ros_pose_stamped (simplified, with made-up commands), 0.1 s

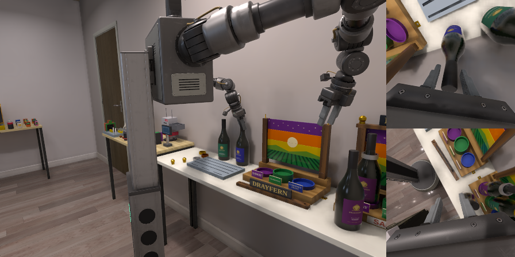R 506 -293 391, -4 34 -94, 99 10 0, 40. L 565 387 250, 34 -6 -94, 19 98 0, 47. Base. Camera -182 -925 542, 29 94 -19, 95 -31 -4
right_pose: {position: {x: 0.5059, y: -0.2931, z: 0.3907}, orientation: {x: -0.660, y: -0.731, z: -0.116, w: 0.128}}
right_gripper: {position: 0.0404}
left_pose: {position: {x: 0.5651, y: 0.3869, z: 0.2498}, orientation: {x: 0.095, y: 0.980, z: -0.016, w: 0.174}}
left_gripper: {position: 0.0469}
base: {forward: 0.0000, left: 0.0000, turn_left: 0.000}

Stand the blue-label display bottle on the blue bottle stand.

right_pose: {position: {x: 0.5058, y: -0.2931, z: 0.3908}, orientation: {x: -0.660, y: -0.731, z: -0.116, w: 0.128}}
left_pose: {position: {x: 0.5648, y: 0.3878, z: 0.2496}, orientation: {x: 0.095, y: 0.980, z: -0.016, w: 0.174}}
left_gripper: {position: 0.0399}
base: {forward: 0.0000, left: 0.0000, turn_left: 0.001}
